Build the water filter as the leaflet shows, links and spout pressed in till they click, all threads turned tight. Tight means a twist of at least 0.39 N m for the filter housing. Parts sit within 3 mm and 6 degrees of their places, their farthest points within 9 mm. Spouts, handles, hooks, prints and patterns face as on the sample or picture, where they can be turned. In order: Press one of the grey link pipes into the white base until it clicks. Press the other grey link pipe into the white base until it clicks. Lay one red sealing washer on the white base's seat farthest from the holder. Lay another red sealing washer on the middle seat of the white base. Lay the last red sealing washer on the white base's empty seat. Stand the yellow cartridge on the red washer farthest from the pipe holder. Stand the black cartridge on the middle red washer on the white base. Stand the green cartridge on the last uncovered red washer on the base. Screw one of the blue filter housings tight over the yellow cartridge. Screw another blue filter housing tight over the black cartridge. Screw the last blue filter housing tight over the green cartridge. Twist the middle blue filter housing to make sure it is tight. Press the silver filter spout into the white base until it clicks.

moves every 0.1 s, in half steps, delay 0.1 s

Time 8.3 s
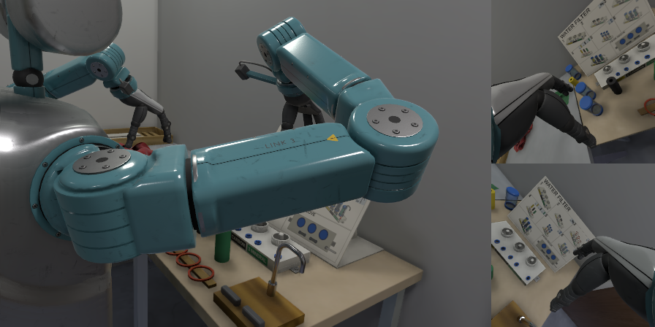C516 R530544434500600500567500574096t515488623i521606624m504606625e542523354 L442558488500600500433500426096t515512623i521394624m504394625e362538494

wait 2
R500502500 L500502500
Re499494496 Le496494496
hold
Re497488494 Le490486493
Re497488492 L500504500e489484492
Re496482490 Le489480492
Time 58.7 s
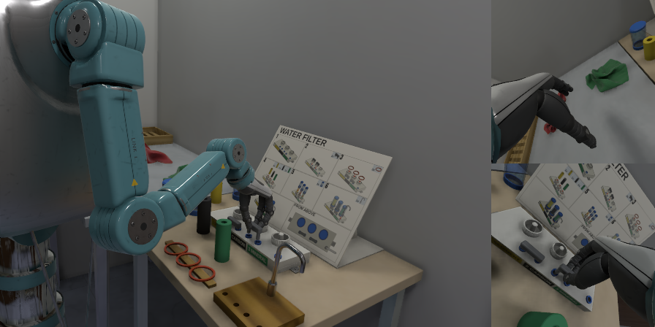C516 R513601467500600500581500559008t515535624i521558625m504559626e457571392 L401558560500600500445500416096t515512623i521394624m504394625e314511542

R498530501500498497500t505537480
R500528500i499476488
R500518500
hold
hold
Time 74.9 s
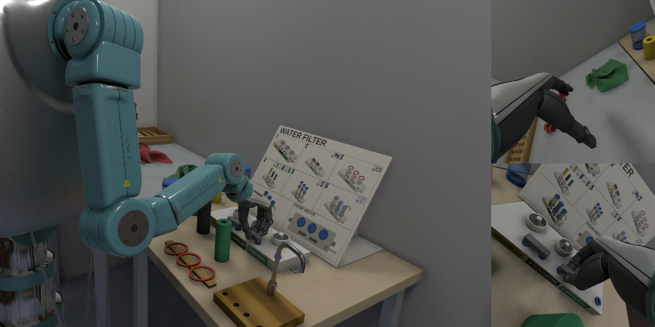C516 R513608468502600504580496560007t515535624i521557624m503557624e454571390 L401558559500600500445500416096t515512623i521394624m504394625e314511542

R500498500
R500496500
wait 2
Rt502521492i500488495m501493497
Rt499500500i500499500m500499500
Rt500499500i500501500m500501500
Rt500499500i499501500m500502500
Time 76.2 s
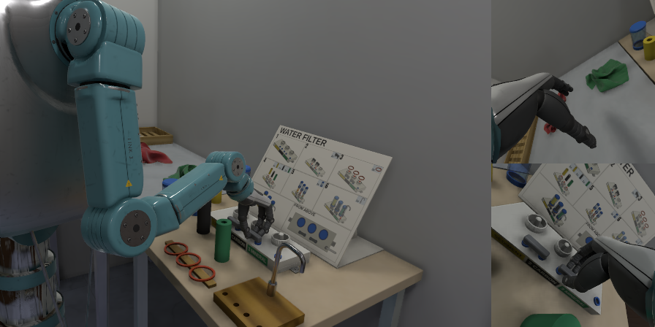C516 R513607467501600503580497560018t515530624i521563624m503563624e454571390 L401558560500600500445500416096t515512623i521394624m504394625e314511542

Rt500483500i500518500m501518500
Rt500483500i500518500m501518500
Ri500511500
hold
hold
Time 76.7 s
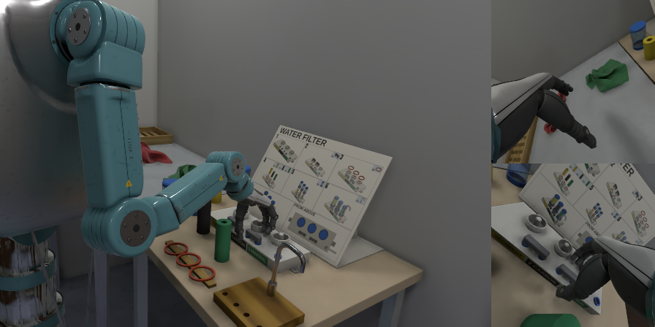C516 R513607467501600503580497560069t515505624i521590625m504589625e454571390 L401558560500600500445500416096t515512623i521394624m504394625e314511542

hold
hold
R498484501
R497458502
R486440505
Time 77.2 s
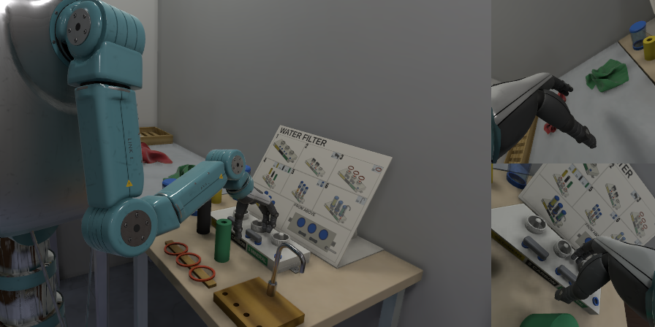C516 R513605468501600503580497560072t515503624i521591625m504591625e455571390 L401558560500600500445500416096t515512623i521394624m504394625e314511542

R467440510
R441454512498500501500e498500501
R417476513498502501500e490498490
R404500505498502501500e479496476
R399518496498502501500e466494465
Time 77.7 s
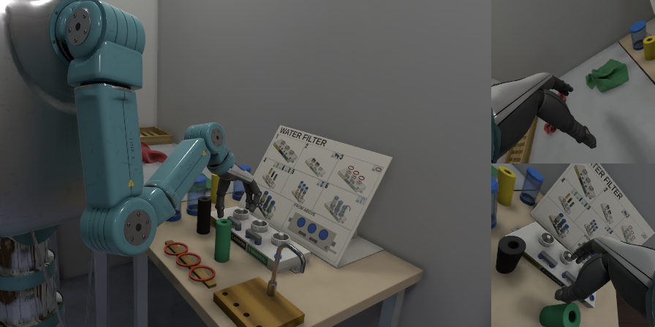C516 R498594470501600502580498560072t515503624i521591625m504591625e454571391 L402558560500600500445500416096t515512623i521394624m504394625e314511542

R402530484e456490458
R406538476498500501500e464486449
R412546467e465480444
R419550459498502501500e454474442
R437552460
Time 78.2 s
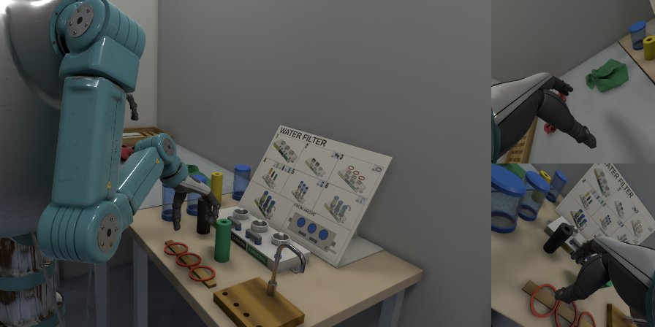C516 R473603464501600501581499559072t515503624i521591625m504591625e444568379 L402558560500600500445500416096t515512623i521394624m504394625e314511542

R461550472498500501500
R481538485
R494518495
hold
hold
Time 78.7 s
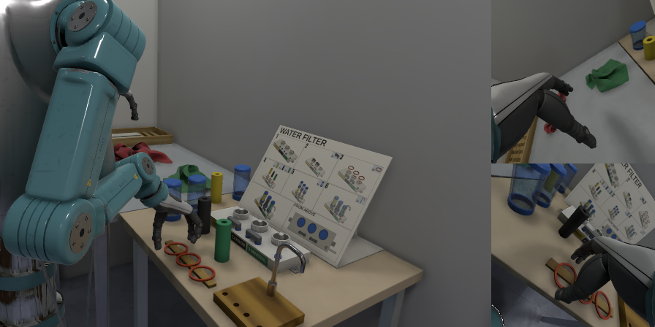C516 R465612459500600500581500559072t515503624i521591625m504591625e437563371 L401558560500600500445500416096t515512623i521394624m504394625e314511542

hold
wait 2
R502516499
R503528498
R503522498
hold
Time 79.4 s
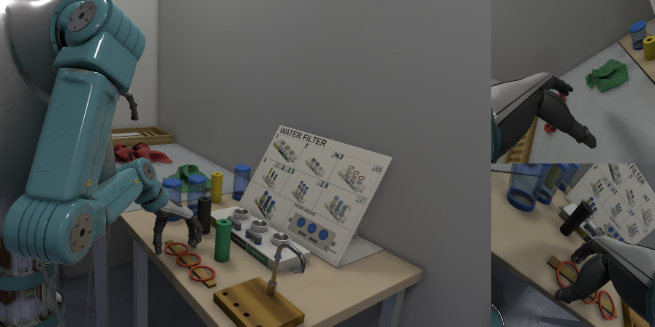C516 R466616458500600500581500559072t515503624i521591625m504591625e437563371 L401558560500600500445500416096t515512623i521394624m504394625e314511542

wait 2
Rt500507500i500494500m500494500
Rt500513500i500488500m500489500
Rt500513500i500488500m500488500
Rt500512500i500488500m500488500
Rt500503500i500498500m500499500
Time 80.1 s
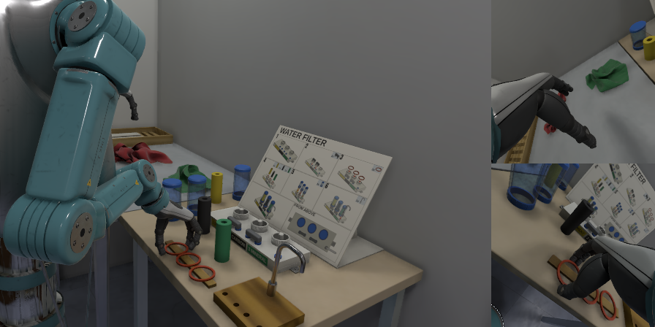C516 R466616458500600500581500559052t515514624i521580625m504581625e438563371 L401558560500600500445500416096t515512623i521394624m504394625e314511542

Rt501508499i500495499m500498499
Rt501513498i500492499m500496499
hold
Rt500509498i500493499m500495499
Rt500505499i500495499m500496499
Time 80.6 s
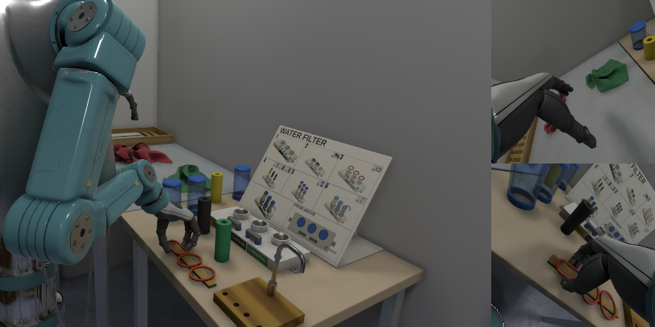C516 R466616458500600500581500559028t516528623i521570625m504573625e438563371 L401558560500600500445500416096t515512623i521394624m504394625e314511542

Rt500501500i500498500m500497500
Rt500498502i500500501
Rt500496502i500501501m500499501
hold
Rt500499500m500498500
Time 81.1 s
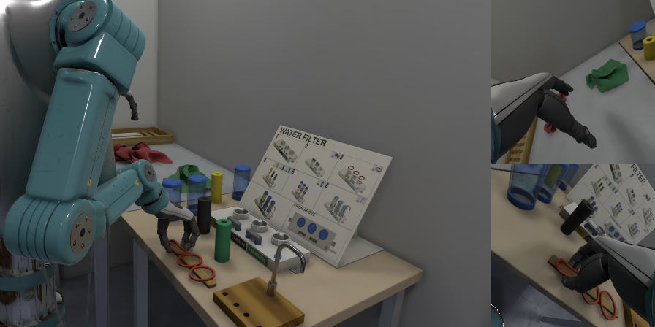C516 R466616458500600500581500559024t516529624i521567625m504569624e438563371 L401558560500600500445500416096t515512623i521394624m504394625e314511542

hold
R505490504m500499500
R515470506t500499500
R535456516
R561452531
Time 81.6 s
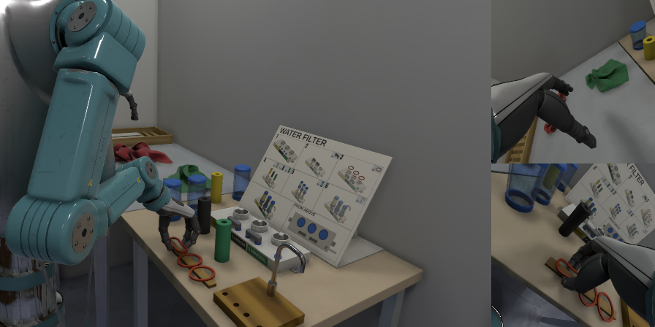C516 R467613459500600500581500559025t516528624i521567625m504568625e438564371 L401558560500600500445500416096t515512623i521394624m504394625e314511542

R579454548e564528557
R584458557e569526571
R580464565e565522582
R576468573
R569474581
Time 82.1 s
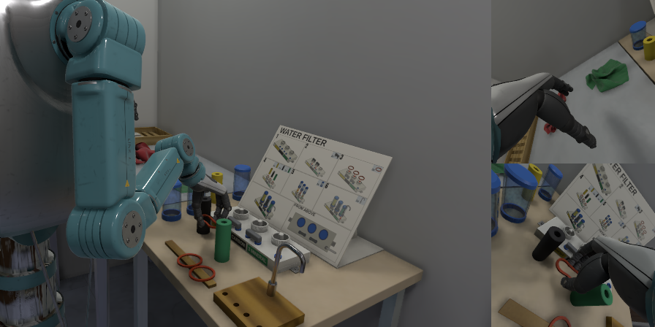C516 R487602472500600500581500559025t515527624i521567625m504568625e453570387 L402558560500600500445500416096t515512623i521394624m504394625e314511542

R564480587
R555490589
R543502590e537490585
R530520573e533488560
R517536545e523490527
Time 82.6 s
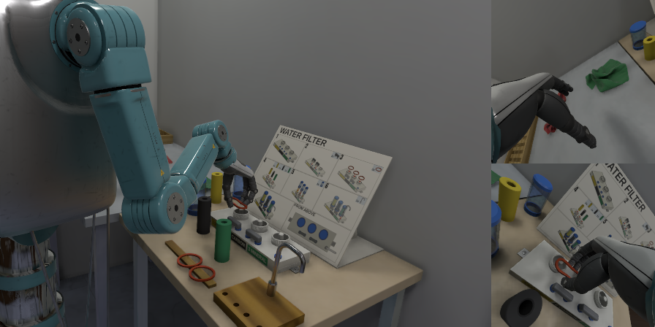C516 R502598495500600500581500559025t515527624i521567625m504568625e466570412 L401558560500600500445500416096t515512623i521394624m504394625e314511542

R506536521e514494505
hold
R500506500
R499502498
hold
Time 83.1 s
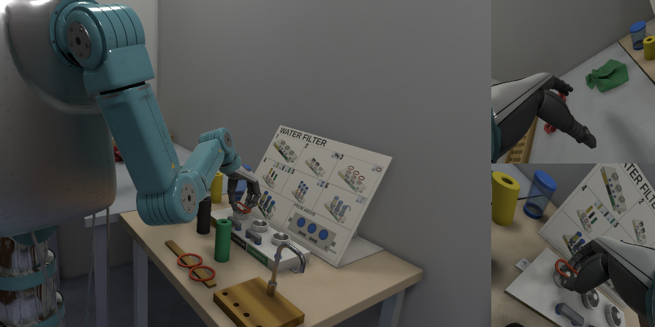C516 R505604501500600500581500559025t515527624i521567625m504568625e469569416 L401558559500600500445500416096t515512623i521394624m504394625e314511542

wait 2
Rt500498500i500502500m500501500
R499502498t500494501i500506501m500506501
R499504498t500489501i500511501m500511501
R500504500t500489500i500511500m500511500
R500506500t500492500
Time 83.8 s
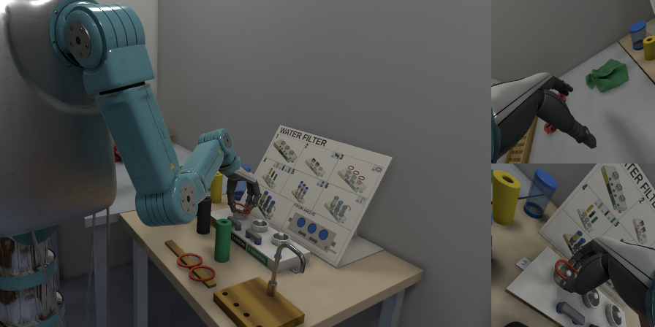C516 R504605501500600500581500559037t515521625i521573626m504574626e469569416 L401558560500600500445500416096t515512623i521394624m504394625e314511542

R500510500
R500514500
R500514500
R500514500
R500512500
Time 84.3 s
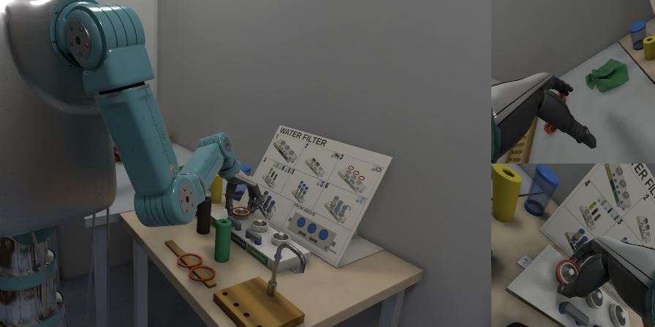C516 R505607501500600500581500559052t515513625i521580625m504581625e468569415 L401558560500600500445500416096t515512623i521394624m504394625e314511542

R500508500
hold
hold
Rt500498500i500502500m500502500
Rt500493500i500506500m500506500
